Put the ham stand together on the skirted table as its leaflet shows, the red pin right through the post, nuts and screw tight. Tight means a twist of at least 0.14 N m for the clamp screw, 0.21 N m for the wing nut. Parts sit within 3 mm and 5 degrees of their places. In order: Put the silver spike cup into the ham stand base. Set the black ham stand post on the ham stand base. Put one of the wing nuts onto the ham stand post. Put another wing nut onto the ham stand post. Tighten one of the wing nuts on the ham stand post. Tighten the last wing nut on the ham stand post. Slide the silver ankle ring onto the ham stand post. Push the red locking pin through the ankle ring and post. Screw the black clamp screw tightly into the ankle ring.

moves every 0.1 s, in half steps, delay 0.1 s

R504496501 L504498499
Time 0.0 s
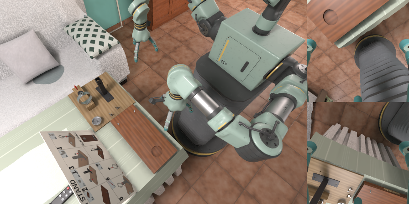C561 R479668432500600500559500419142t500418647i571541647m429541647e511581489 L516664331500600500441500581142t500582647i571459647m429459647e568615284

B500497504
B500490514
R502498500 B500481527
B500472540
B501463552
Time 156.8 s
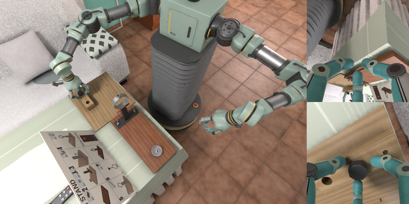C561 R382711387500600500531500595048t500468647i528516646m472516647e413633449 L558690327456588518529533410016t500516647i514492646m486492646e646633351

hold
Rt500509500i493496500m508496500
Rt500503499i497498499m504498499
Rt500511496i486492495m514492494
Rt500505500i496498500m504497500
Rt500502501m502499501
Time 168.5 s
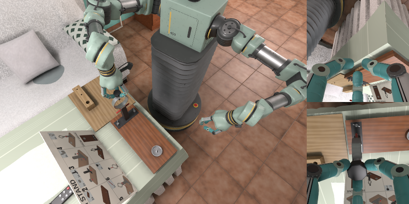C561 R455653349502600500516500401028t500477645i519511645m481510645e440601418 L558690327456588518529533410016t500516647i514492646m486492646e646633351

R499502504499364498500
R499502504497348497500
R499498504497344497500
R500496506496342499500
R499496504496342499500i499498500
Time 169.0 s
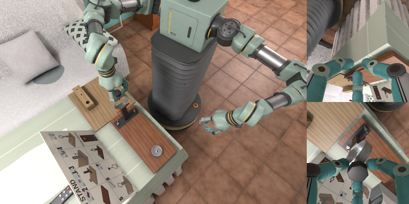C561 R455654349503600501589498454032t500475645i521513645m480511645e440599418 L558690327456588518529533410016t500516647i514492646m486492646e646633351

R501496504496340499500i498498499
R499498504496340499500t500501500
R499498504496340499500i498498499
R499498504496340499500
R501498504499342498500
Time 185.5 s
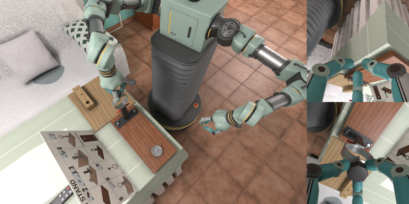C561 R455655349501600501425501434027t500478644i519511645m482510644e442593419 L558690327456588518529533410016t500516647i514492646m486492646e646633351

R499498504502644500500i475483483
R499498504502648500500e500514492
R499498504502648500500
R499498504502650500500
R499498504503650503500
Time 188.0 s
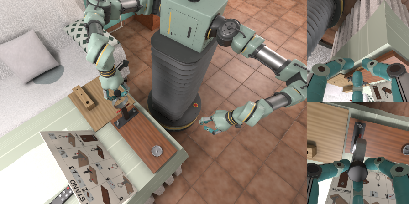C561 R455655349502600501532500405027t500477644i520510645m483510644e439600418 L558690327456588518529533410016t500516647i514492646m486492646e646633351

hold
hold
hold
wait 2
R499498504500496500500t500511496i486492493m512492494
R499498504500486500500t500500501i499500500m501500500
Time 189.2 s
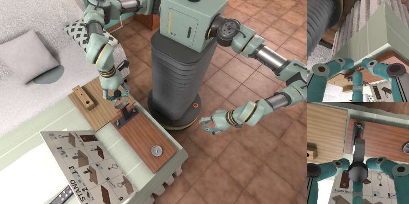C561 R455655349502600501546500411032t500475645i522512646m480511645e439600418 L558690327456588518529533410016t500516647i514492646m486492646e646633351

R499498504496354499500t500501500
R501496504496352499500i499499499m502499499
R499496504496352499500
R499498504499352498500t500501500i499498499
R499498504498352500500
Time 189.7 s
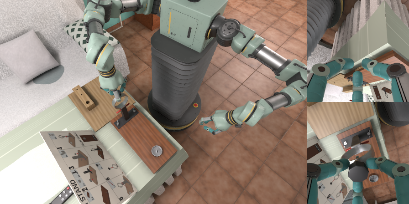C561 R455655349502600501600498492032t500476645i522512645m480511645e440598419 L558690327456588518529533410016t500516647i514492646m486492646e646633351

R499498504498352500500m502500499
R501496504496352499500
R499498504497352497500m503500499
R501498504497352497500t500501499
R499498504497352497500i498498499
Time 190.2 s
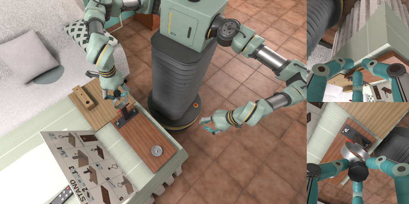C561 R455655349502600502558497581031t500476645i522511645m480511644e441596419 L558690327456588518529533410016t500516647i514492646m486492646e646633351

R499498504496352499500
R499498504496352499500
R501498504496352499500t500502500
R501498504496352499500m503499499
R499496504498352500500
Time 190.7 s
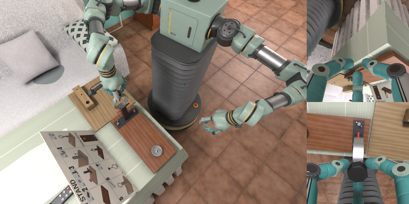C561 R455655349502600501461499592031t500476644i522510645m480511644e442595419 L558690327456588518529533410016t500516647i514492646m486492646e646633351

R499496504498352500500i498499499
R500498502498352500500t500501500i496500499m502499500
R501498502497352497500t500510497i485493494m513493495
R501498504497360497500t500519492i476486487m523487487
R499498504499398498500t500522489i474484483m527485482
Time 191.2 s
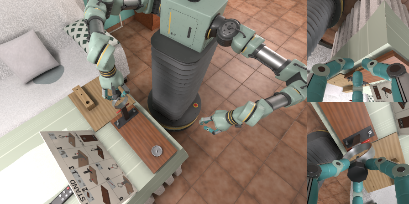C561 R455655349501600501401501514029t500477645i519511645m480511645e442594419 L558690327456588518529533410016t500516647i514492646m486492646e646633351

R499498504498442500500i475484484m527485483
R501498504500476500500
hold
hold
hold
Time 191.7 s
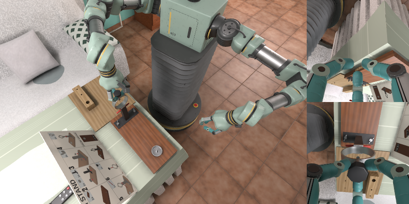C561 R455655349501600501405501469027t500478645i519510644m481510644e442594419 L558690327456588518529533410016t500516647i514492646m486492646e646633351

hold
R499498504500544500500
R499498504502590500500
R499498504502626500500
R499498504501640502500
R501498504501644502500
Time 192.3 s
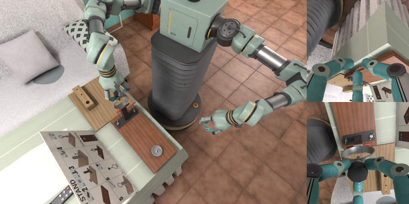C561 R455655349501600501400501506027t500478645i519510644m482511644e442594419 L558690327456588518529533410016t500516647i514492646m486492646e646633351

R499498504501646502500
R499498504502646500500
R499498504504648501500e500516494
R499498504504648501500
R499498504504648501500
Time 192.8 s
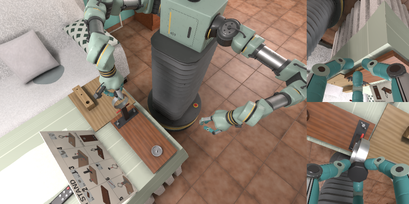C561 R455655349502600501452500587027t500478645i519510644m482511644e442595419 L558690327456588518529533410016t500516647i514492646m486492646e646633351

R499498504503646503500
R499498504503646503500
R499498504503646503500
R501498504502648500500
R501498504502648500500
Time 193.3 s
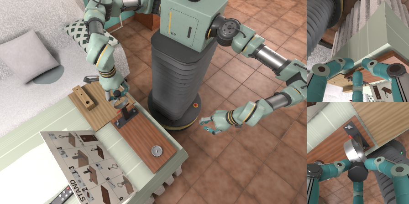C561 R455655349502600502549498587027t500478644i519510645m482511644e441597418 L558690327456588518529533410016t500516647i514492646m486492646e646633351

R499498504502646500500
R499498504504646501500
R501498504504646501500t500520490m525483483
R501498504504648501500
R500498506502648500500
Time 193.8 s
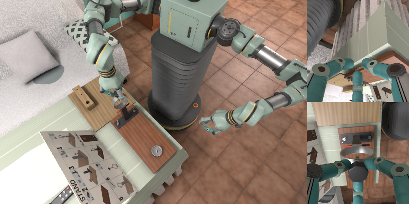C561 R455655349502600501600498504027t500478644i520510645m482511644e440598418 L558690327456588518529533410016t500516647i514492646m486492646e646633351

R499498506502646500500
R499498504502646500500
R499498504504646501500
R501498504504640501500
R501498504502602500500
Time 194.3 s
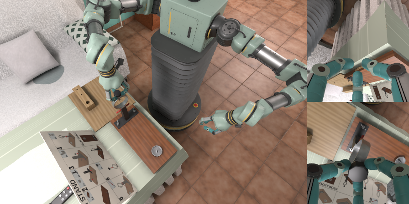C561 R455655349502600501556499417027t500478645i520510645m482511644e439599419 L558690327456588518529533410016t500516647i514492646m486492646e646633351

R501498504500558500500
hold
hold
R501498504500502500500
hold
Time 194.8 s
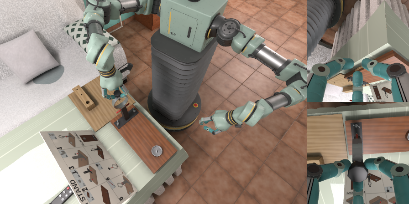C561 R455655349502600500514500401027t500478645i520510645m482511644e439600419 L558690327456588518529533410016t500516647i514492646m486492646e646633351

hold
R499498504500496500500t500510495i486492493m513491493
R499498504500486500500t500501500i499500500m501500500
R499498504498444500500t500499500i501501500m499501500
R501498504499400498500t500499500i501501500m499501500
R499498504499366498500
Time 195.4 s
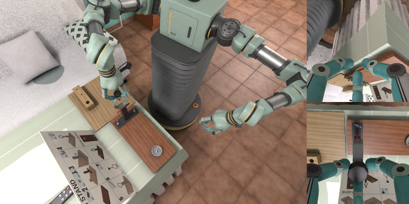C561 R455655349502600500530500404031t500476645i521511645m480512645e439600419 L558690327456588518529533410016t500516647i514492646m486492646e646633351

R499498504499350498500
R501498504496344499500
R501498504496340499500t500500502i502502501m497502502
R501496504496340499500t500501502
R499496504497348497500t500502501
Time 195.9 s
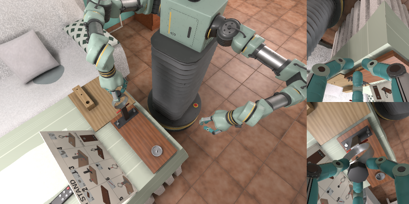C561 R455655349502600501597498477034t500475646i522512646m478513646e440598419 L558690327456588518529533410016t500516647i514492646m486492646e646633351

R499498504499390498500t500505500
R500498502498438500500t500504498i496498498m505496498
Rt500513494i483490493m518489492
Rt500521489i473485485m528483484
R501496504500498500500i476486486m525486485
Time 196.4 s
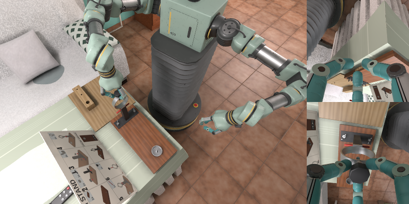C561 R455655349502600502593497535028t500480646i520511645m480512646e441597418 L558690327456588518529533410016t500516647i514492646m486492646e646633351

Ri477487487m524487486
Rt500519490
hold
R501496504500520500500
R499496504500558500500
R499496504501592502500
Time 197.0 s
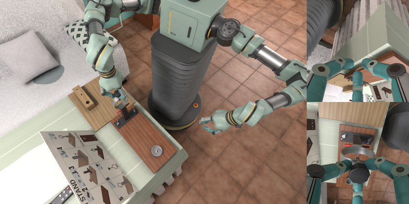C561 R455655349502600502593497536027t500480645i520511645m480511646e441597418 L558690327456588518529533410016t500516647i514492646m486492646e646633351

R499496504501614502500t500516492i480489489m520487488
R501496504501622502500t500515492i481490490m518488489e497518495
R501496504502624500500
R501496504502624500500
R499496504502626500500
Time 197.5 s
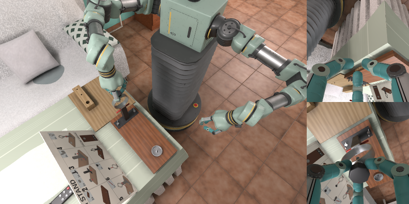C561 R455655349502600501593498463027t500480645i520510645m481512645e440599418 L558690327456588518529533410016t500516647i514492646m486492646e646633351

R501496504501626502500
R501496504501626502500
R501496504502604500500
R499496504502568500500t500517492i479490489m519486489
Rt500516493i481491490m517487490
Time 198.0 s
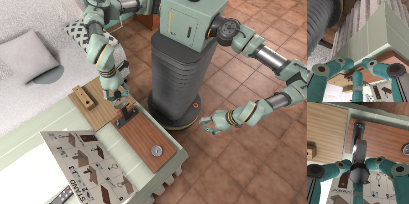C561 R455655349502600500533500406027t500480645i520510645m481512645e439601418 L558690327456588518529533410016t500516647i514492646m486492646e646633351

hold
hold
hold
R501496504500496500500t500512494i485493493m514491493
R501496504498486500500t500504498i495497498m505497498
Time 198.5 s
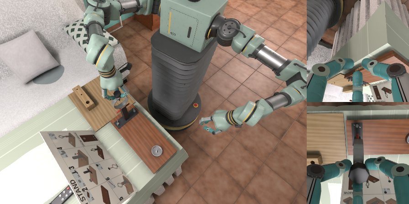C561 R455655349502600501519500402028t500480646i520510645m480511645e439601418 L558690327456588518529533410016t500516647i514492646m486492646e646633351

R501496504498444500500t500499500i501500500m499500500
R499496504498400500500t500498500i502501500m499501500
R499496504498366500500t500497500i503501500m498502500
R499498504496350499500i502501500m498502500
R501498504497344497500
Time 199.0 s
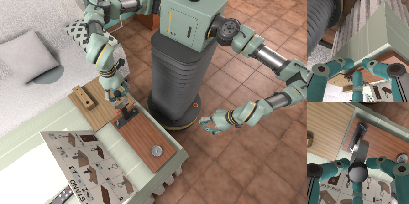C561 R455655349502600501567499426034t500476646i523512645m478512646e439600418 L558690327456588518529533410016t500516647i514492646m486492646e646633351

R501498504497340497500t500503501i498500502m502499501
R499498504498340500500
R499498504496348499500t500504500i497499501
R501498504498390500500t500500499i495498500m504498500
R501498504498438500500i494497500m501500500
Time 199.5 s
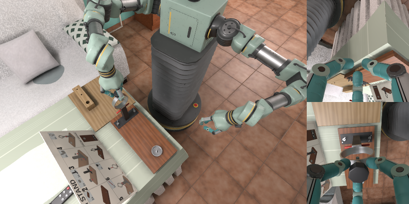C561 R455655349502600501597497524032t500478647i521512647m478512647e440598419 L558690327456588518529533410016t500516647i514492646m486492646e646633351

Rt500502499i498499499m502499499
R499496504500492500500t500513496i488493494m514493494
Rt500521491i480487487m523487487
Ri479486487m524487487
Ri479486487
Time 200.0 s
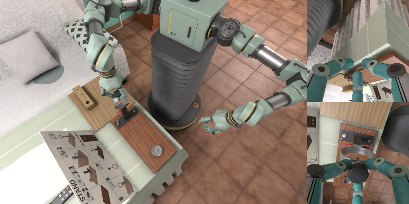C561 R455655349502600502591497541027t500479646i519511646m480511646e441597418 L558690327456588518529533410016t500516647i514492646m486492646e646633351

R501494504m522487487
hold
hold
R501492504
R501490504
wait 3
R501494504500542500500
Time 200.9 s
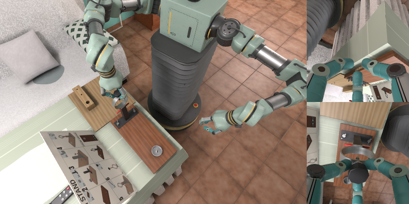C561 R455655349502600502591497541027t500479646i519511646m480511646e441597418 L558690327456588518529533410016t500516647i514492646m486492646e646633351

R501494504500584500500
R501494504502618500500t500519491i478485486m523486486
R501494504502632500500t500518491i479486487m521486487
R501494504501636502500t500521489i476485484m523484485
R501492504501638502500t500523488i471487482m524481483
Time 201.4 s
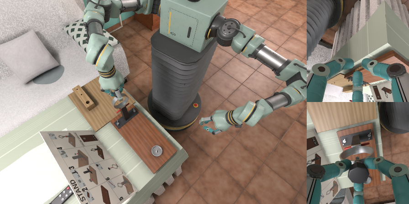C561 R455655349503600501599497489027t500479646i520508646m482513646e440598419 L558690327456588518529533410016t500516647i514492646m486492646e646633351

R500492506503640503500t500525486i468488480m524478481
R501496504500482500500i467491480m522476482
Rt500525486i466493480m521475482
R501488504496420499500t500518490i476491484m523484483
hold
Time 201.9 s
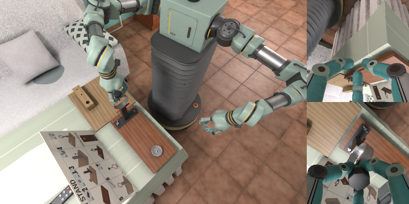C561 R455657349502600501576499436014t500486644i514503643m486510644e440600418 L558691327457588518529533410016t500516647i514492646m486492646e646633351

hold
R501484504500502500500
R501484502500512500500
R503486505500518500500
R503486505500520500500
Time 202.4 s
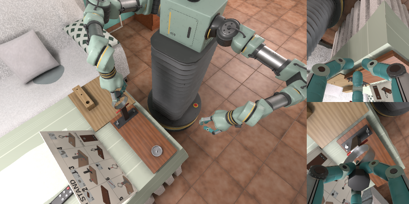C561 R455657349502600501590498457012t500488643i511505643m483506644e439599419 L558690327457588518529533410016t500516647i514492646m486492646e646633351

R500486506500520500500
R500486506502520500500
R500486506502520500500
R500486506502522500500
R500484506500522500500
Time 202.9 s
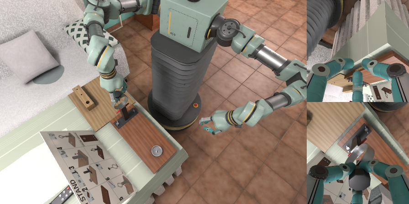C561 R455657349502600501583499445012t500488643i512504643m484508644e439599419 L558690327457588518529533410016t500516647i514492646m486492646e646633351

R500484506500522500500
R500486506500522500500
R501486504500522500500
R503486505500522498500
R503486505502522499500
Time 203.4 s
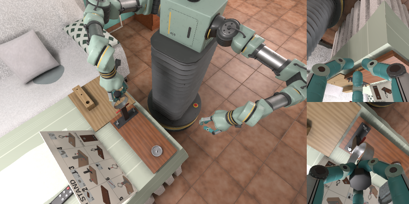C561 R455657349502600500574499433011t500489643i513502643m486509644e439600419 L558690327457588518529533410016t500516647i514492646m486492646e646633351

R502486507502522499500
R502486507502522500500
R502486507500522500500t500514491i476494484m522484483
R500486506500522500500
R500488506502522500500
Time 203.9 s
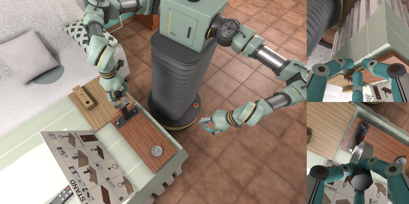C561 R455657349502600500563499423011t500489642i514500642m488510644e439600419 L558690327456588518529533410016t500516647i514492646m486492646e646633351

R501488504502520499500
R501486504502516499500i474497484m520482484
hold
hold
Ri473499484m518481484
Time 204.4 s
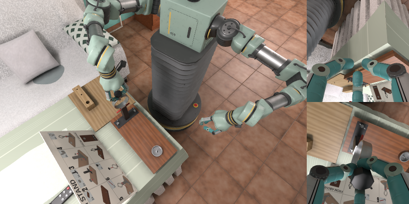C561 R455657349502600500554499416010t500490642i514499642m489511643e439600419 L558690327457588518529533410016t500516647i514492646m486492646e646633351

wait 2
R500490506
R500492508
R498496508i472500483m518481484
R498496508
R498498508
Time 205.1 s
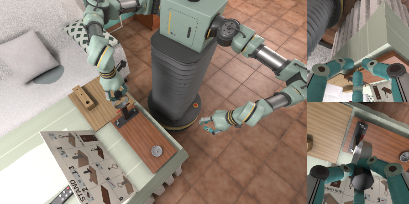C561 R454657349502600500554499416010t500490642i514499642m489509643e439600419 L558690327456588518529533410016t500516647i514492646m486492646e646633351

R498496508t501513492i472501484
R498496508
R499494506t501512494i472498484m522489486
R501494504500500500500i479491487m523495487
R501492504t500510495m524495487
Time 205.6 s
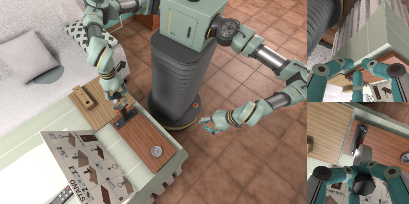C561 R454659350503600501553499415000t500496639i507503640m488498641e438601419 L558690327457588518529533410016t500516647i514492646m486492646e646633351

Rt500511494i480489486m525495486
Rt500512493m525494485
Ri478489484
Rt500512493m525493484
R501498504
R501498504500500500500
Ri477490484m526493483
Rt500513491
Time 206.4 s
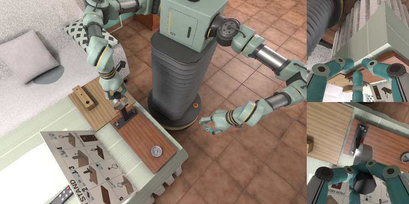C561 R454659350502600501553499415000t500496641i508501641m489498642e438601420 L558690327456588518529533410016t500516647i514492646m486492646e646633351

R501498504
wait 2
Ri477491484m525494483
Rt500512491i478491484m523492483
Rt500508494i482494488m520495487
Rt500494500i496502498m506503497
Rt500480504i512511504m491513503
Rt500476505i517514506m485516505
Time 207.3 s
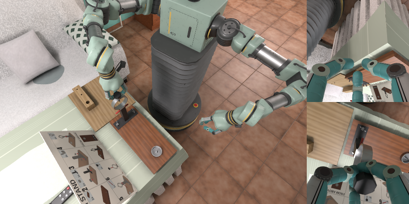C561 R454659351503600501553500415000t500496641i508502641m490498642e438601419 L558690327456588518529533410016t500516647i514492646m486492646e646633351

Ri518515506m485517505
Rt500492502i512509504m485515506
R500498498t500499501i503502501m485515506
Ri498498500m485516506
Rm485517506
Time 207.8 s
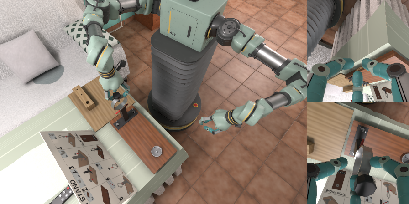C561 R454658351503600501552500415036t500472646i526517648m482504643e438601420 L558690327456588518529533410016t500516647i514492646m486492646e646633351

Rt500499500i499499499m482519506
R501498494t500492500i506503499m474525505
R503496486498498501500m472527504
R504496483m470528504
Rm493508500
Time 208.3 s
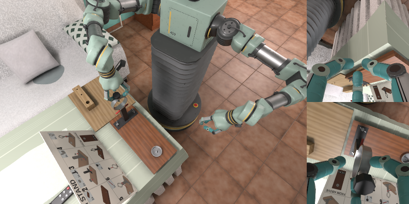C561 R454658350503600501553499415053t500467646i528517647m468518647e438601419 L558690328456588518529533410016t500516647i514492646m486492646e646633351

R500490500i501500500m509492499
R499478506497500503500m514488499
R498470508m510491499
R500466506499500506500
R501472502m503498500
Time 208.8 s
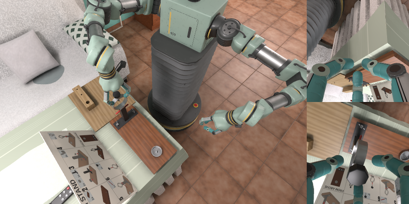C561 R454657348502600500553499415058t500465646i530518646m466521647e440600418 L558690327456588518529533410016t500516647i514492646m486492646e646633351

hold
Rm501499500
hold
hold
R499498506
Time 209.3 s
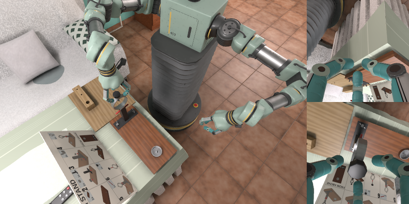C561 R454653348499600500553500415054t500465646i530518646m470518647e441597418 L558690327456588518529533410016t500516647i514492646m486492646e646633351

Rm501499500
R499498504500470500500t500505500i496498500m504497500
R497500503500422500500
R497498503500378500500i496498500
R499498504500354500500t500504499i495497498m506497498
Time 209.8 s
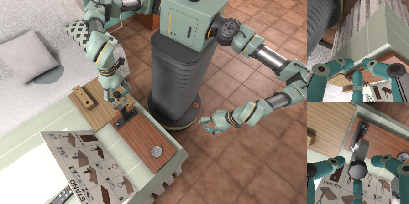C561 R454653349499600500565501424048t500468646i528516646m472516647e441597418 L558690327456588518529533410016t500516647i514492646m486492646e646633351

R499498504500346500500t500510497i487492495m514492495
R501498504500344500500t500500501i500500501m500501500
R501498504500342500500t500497501i503502502
R500498502500342500500i507504503m492505503
R499498504502342500500i503502500m496502501
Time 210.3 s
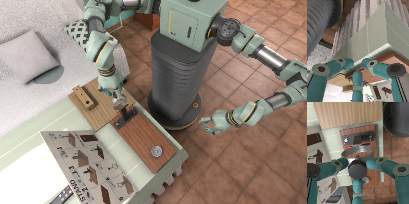C561 R454653349500600500598500517038t500472646i523513646m477513646e441595419 L558690327456588518529533410016t500516647i514492646m486492646e646633351

R499496504502342500500i501501500m499500500
R501496504502342500500
R501496504500342500500
R499498504500342500500
R499498504500340498500
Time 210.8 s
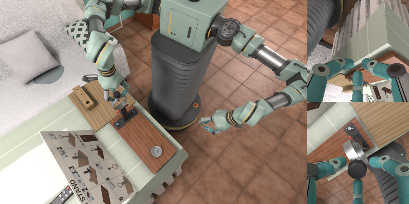C561 R454653349499600501529500596044t500470646i526515646m474515646e443594418 L558690327456588518529533410016t500516647i514492646m486492646e646633351

R499498504502340500500
R499498504502342500500
R501498504500342500500
R501498504500342498500i500499500
R501498504500342498500t500504500i496497500m504498500
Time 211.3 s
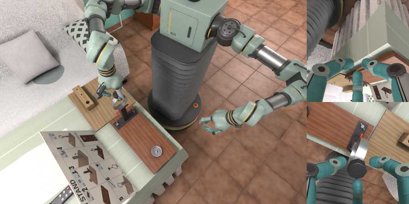C561 R454653349499600501428499569044t500470646i526515646m474515646e443593418 L558690327456588518529533410016t500516647i514492646m486492646e646633351

R499496504500342500500
R499496504500372500500t500504500i496498500m504498500
R499496504500420500500t500504500i496498500m504498500
R499498504500462500500t500504500i496498500m504498500
Rt500504500i496498500m504498500
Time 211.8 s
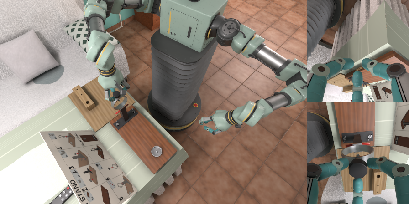C561 R454653349499600500402499481034t500475646i522513647m478513646e443592419 L558690327456588518529533410016t500516647i514492646m486492646e646633351

Rt500499500i500499500m504498500
Rt500499500i501500500m504498500
Rt500507497i491494496m507496496
Rt500517493i480488489m518490489
Rt500519491i476486486m522488486
